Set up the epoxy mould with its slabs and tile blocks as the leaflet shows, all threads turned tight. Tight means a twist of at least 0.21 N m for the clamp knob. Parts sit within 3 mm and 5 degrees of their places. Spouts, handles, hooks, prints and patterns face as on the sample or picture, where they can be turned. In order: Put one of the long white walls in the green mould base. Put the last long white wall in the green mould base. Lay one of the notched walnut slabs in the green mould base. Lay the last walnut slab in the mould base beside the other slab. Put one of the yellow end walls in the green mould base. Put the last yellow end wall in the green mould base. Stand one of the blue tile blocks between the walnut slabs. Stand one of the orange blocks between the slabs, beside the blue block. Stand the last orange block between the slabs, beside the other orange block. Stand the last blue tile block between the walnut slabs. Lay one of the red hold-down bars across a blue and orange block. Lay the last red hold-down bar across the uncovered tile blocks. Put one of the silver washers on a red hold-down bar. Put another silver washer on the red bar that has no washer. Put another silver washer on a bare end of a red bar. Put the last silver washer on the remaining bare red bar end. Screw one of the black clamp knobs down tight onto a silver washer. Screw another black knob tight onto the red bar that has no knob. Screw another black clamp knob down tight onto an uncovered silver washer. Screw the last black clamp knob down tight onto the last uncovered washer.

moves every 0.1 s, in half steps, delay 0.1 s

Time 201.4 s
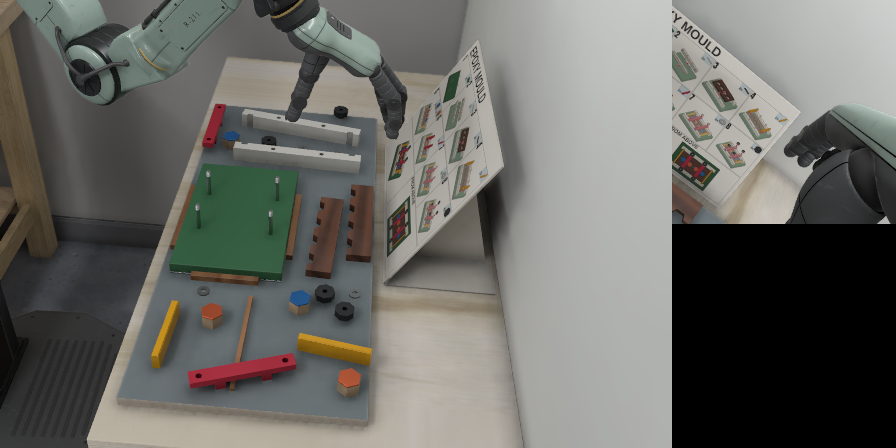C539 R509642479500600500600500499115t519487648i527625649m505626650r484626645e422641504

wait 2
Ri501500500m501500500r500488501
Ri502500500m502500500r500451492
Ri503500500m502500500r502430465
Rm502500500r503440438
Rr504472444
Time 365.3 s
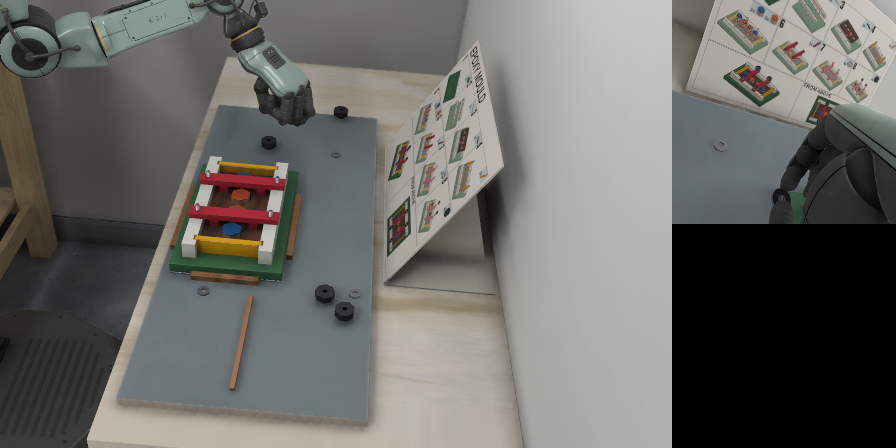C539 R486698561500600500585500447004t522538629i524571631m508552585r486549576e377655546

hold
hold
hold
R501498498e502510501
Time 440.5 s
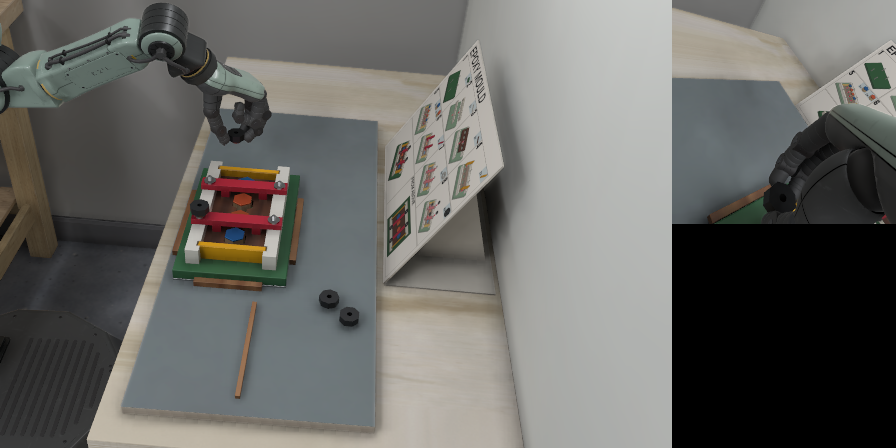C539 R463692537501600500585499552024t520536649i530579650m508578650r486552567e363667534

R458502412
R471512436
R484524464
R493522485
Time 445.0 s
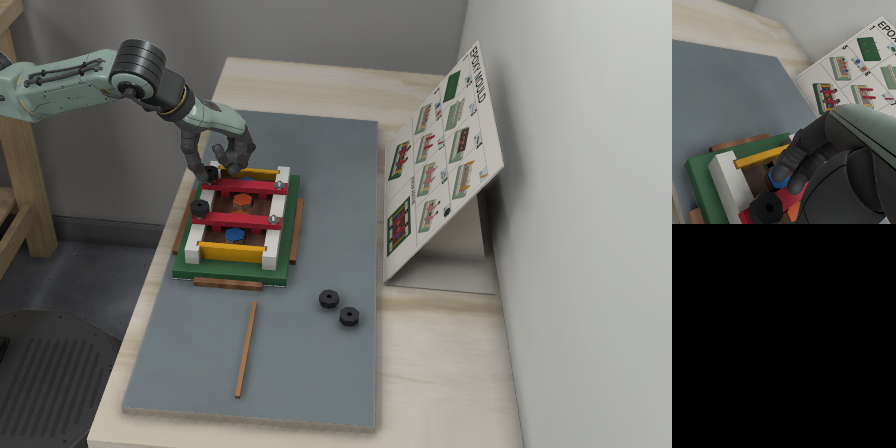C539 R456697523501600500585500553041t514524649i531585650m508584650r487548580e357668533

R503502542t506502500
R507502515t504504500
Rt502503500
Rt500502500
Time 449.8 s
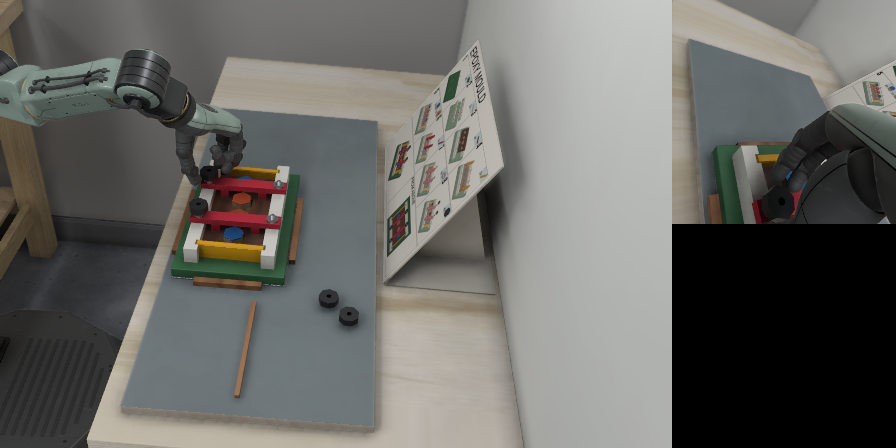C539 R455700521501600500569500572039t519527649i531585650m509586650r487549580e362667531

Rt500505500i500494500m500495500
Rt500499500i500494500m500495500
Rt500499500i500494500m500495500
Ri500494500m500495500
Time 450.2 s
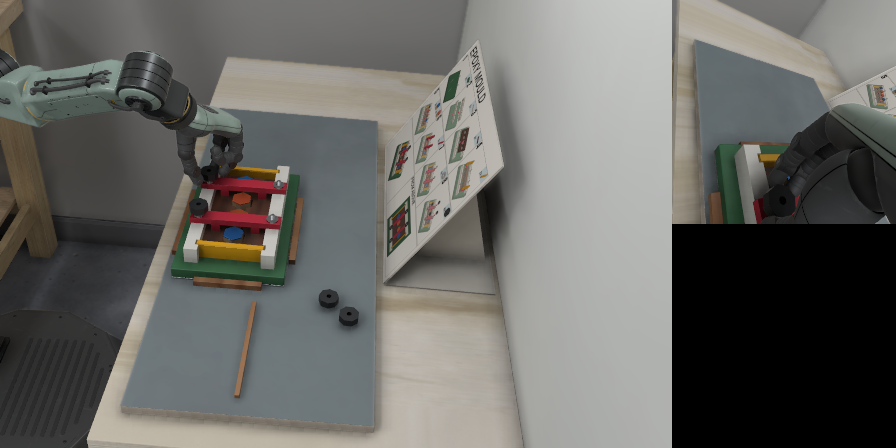C539 R455700521501600500568500573028t519531649i531577650m509579650r487548580e363667530

Ri500499500m500495500
R500500500500504500500i500500499m500495500
R498500499500520500500t501510498i499493498m499497498
R498500499500540500500t502525493i498486496m499491495r500500497
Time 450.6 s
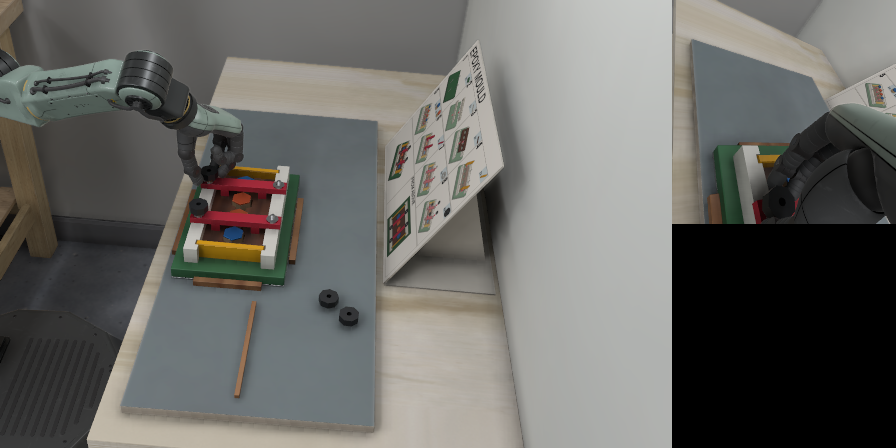C539 R455700522501600500571500571027t519530649i531576650m509575651r487549580e362667530

R500500500500558500500t504537486i497480493m499484491r500500496
R500500500500570500500t507541483i496478491m499480490
R501498498500572500500t509541483i496479492m498479490r500500497
R501498496498568499500t512540484m498477490r500500497
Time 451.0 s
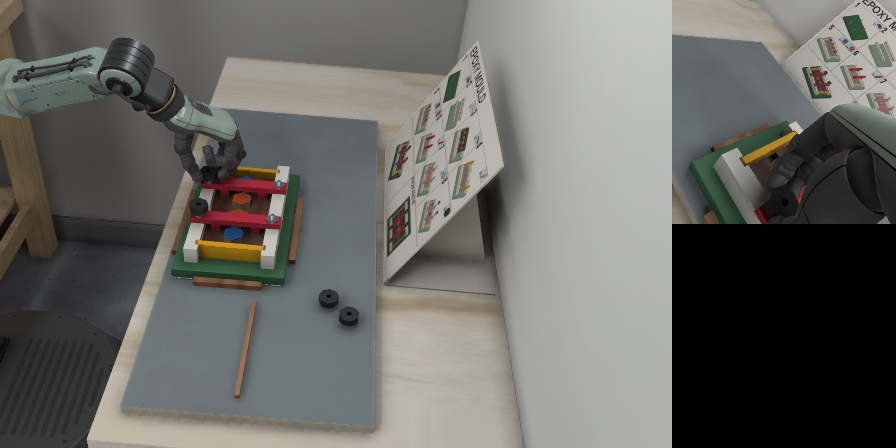C539 R455700522499600500595500532021t513535647i531571649m509577650r487549576e353668535

R501498496498564499500t514540484r500500497
R500498496499562497500r500501497
R500498496498560499500t517540484r500501497
R500498496500560500500
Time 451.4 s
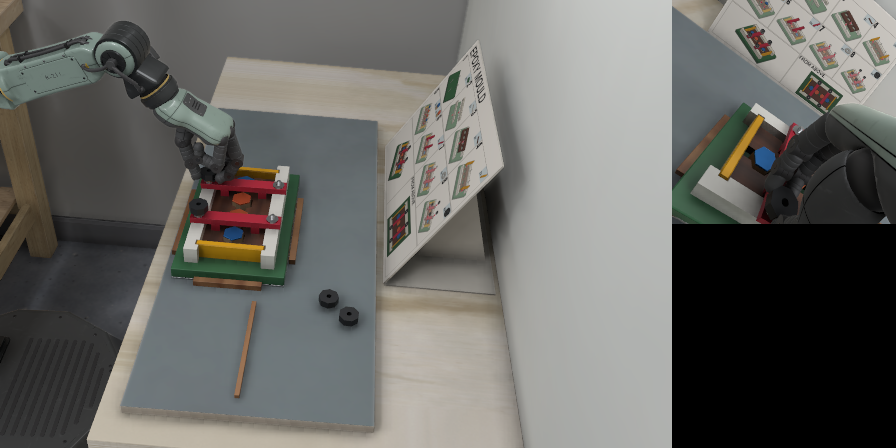C539 R455700522500600500598500480019t510535647i532570649m510577650r487549571e343668538

R500498496500562500500t519539483m497476488r500501497
R498498495499562502500t521540483r500501497
R497498497499564502500
R497498497499566502500t523539483r500501498
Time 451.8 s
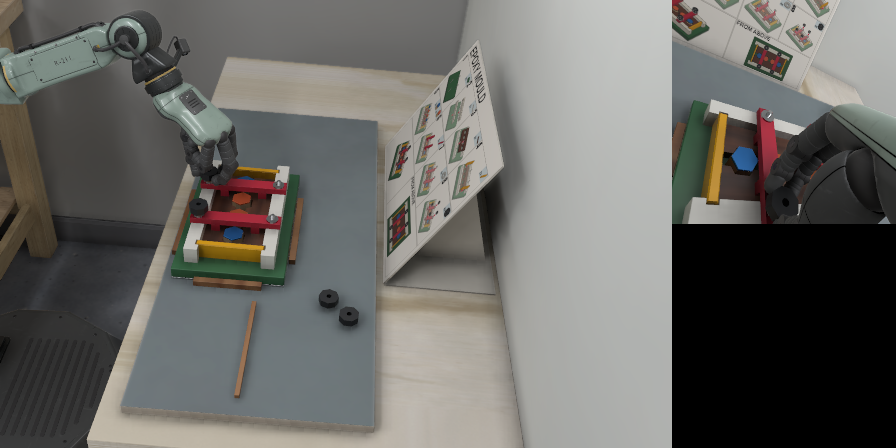C539 R455700522501600501582500443018t509536647i533569649m510577650r487550568e344668537

R497498497499558502500
R495498496499550502500t525540483m496474488
R495498496499538502500t527540482m496474487
R493498495499526504500
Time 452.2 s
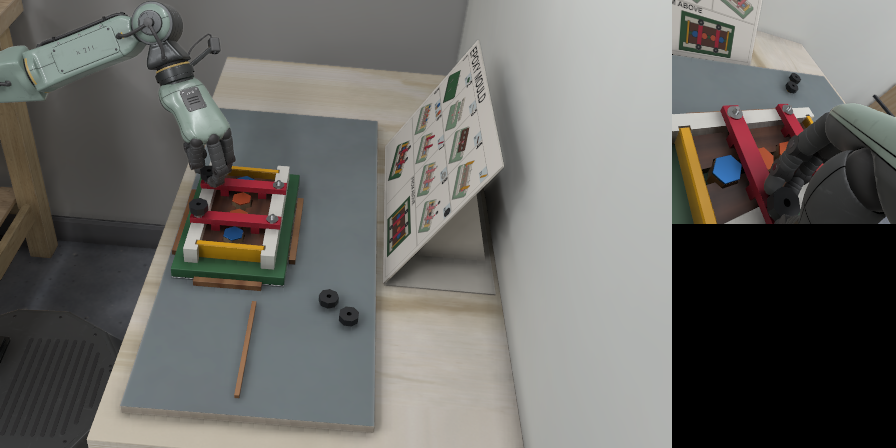C539 R456700522502600500555499416017t508537647i532568649m509577650r487551567e351668537

R493498495500516504500
hold
Rt528540483i494483492m497473487
hold
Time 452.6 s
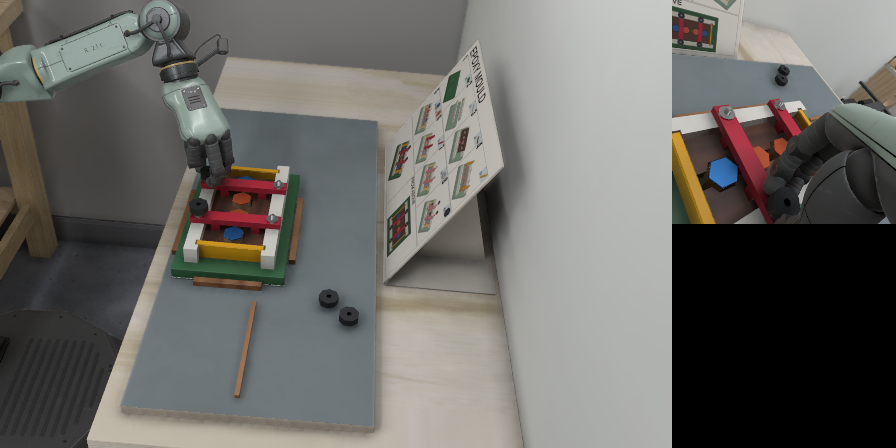C539 R456700522501600500549499413017t508537646i533568649m510578650r487551567e354668537

Rt518530490i496486494m497479490
Rt508511498i499495498m496492497
R493496495t501500500i501500500m499500500
Rt501499500i499501500m499500500
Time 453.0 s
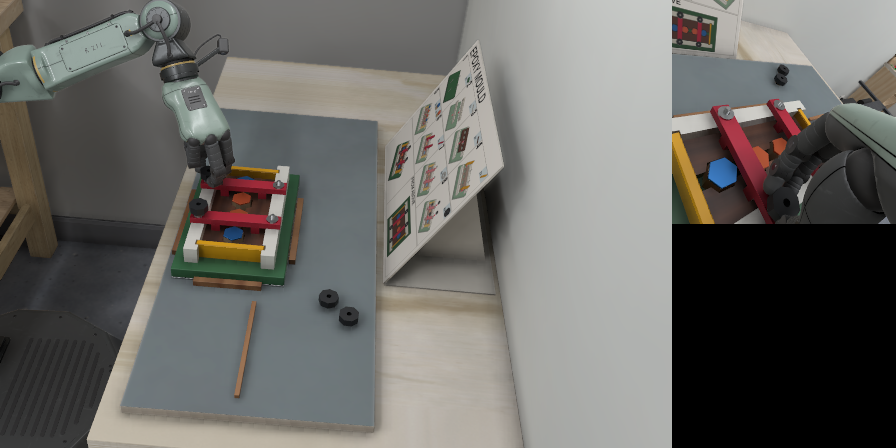C539 R456700522501600500548499413018t507536647i533568649m511578650r487551567e355668537

Ri499502500m500501500
Rt502500500i499502500
R493498495t501498500i499504500m500502499
Rt505494501i499511500m499505499r500499504
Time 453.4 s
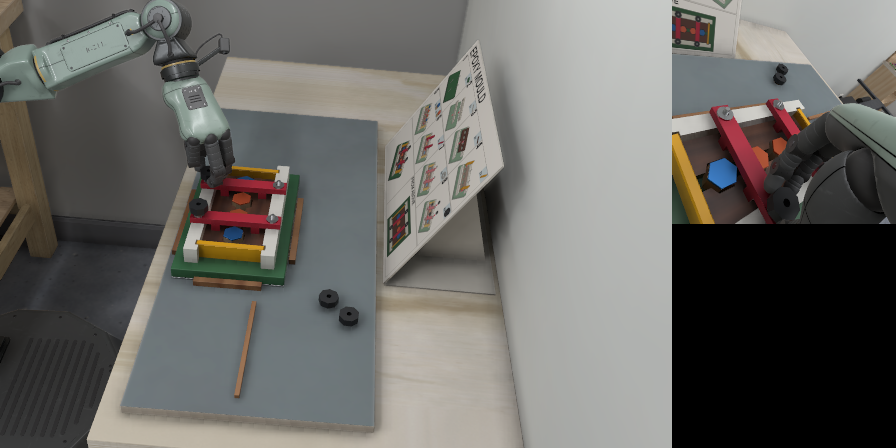C539 R456700522501600500548500412022t507534647i533569649m511581651r487551567e355668537

Rt510490501i498518500m498509499r500498506
Rt510491502i498518500m498509500r500499506
Rt507495501i498509500m499505500r500499507
Ri499501500m499500500r500499506
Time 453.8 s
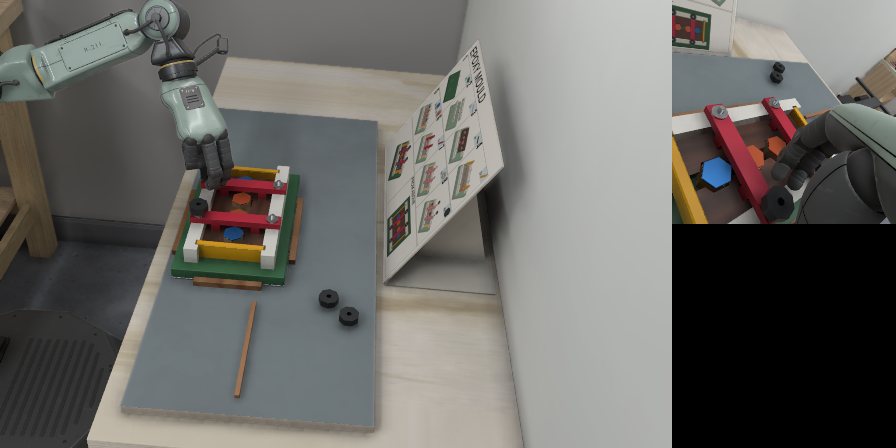C539 R455699521500600500547500412046t517524648i531589649m509590650r487550573e355668537

Rt502501500m500498500r500499505
R500496500
R498480499r500500502
R503464497500498500500m500499500
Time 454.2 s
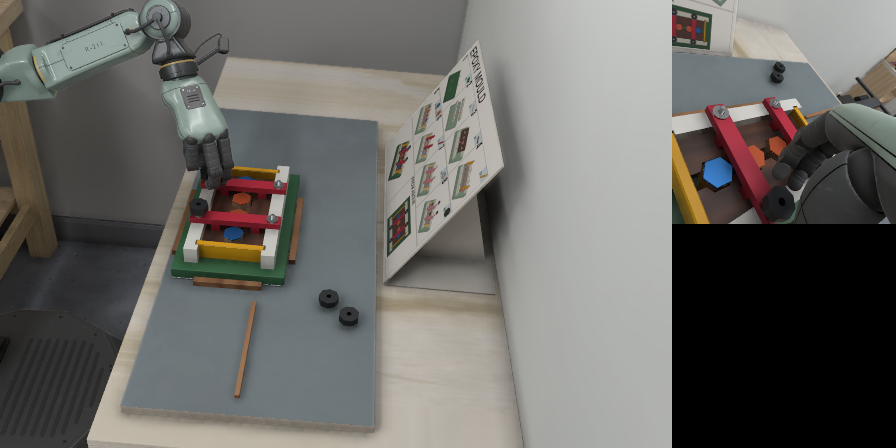C539 R455698521500600500547500412044t519525648i531587649m509588650r487549579e356668537

R524462477500486500500t501502500
R544470452500474500500t501510499i500497500m499496499r500500498
R559484435500464500500t501500500i500502500m499500500r500499500
R560494431500462500500t500498500i500500501r500500501
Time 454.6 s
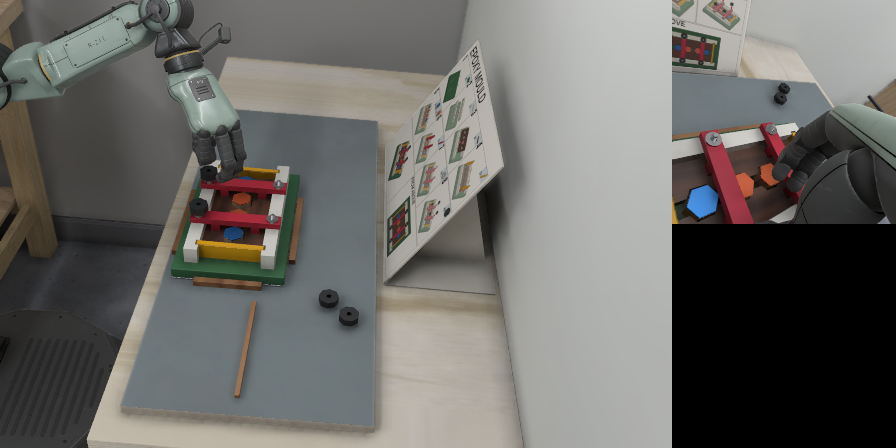C539 R461692515500600500559500419038t520530648i531586649m508586649r487549579e360668537

R538498455498476499500m500501501r500500501
R512500485499492497500
hold
hold
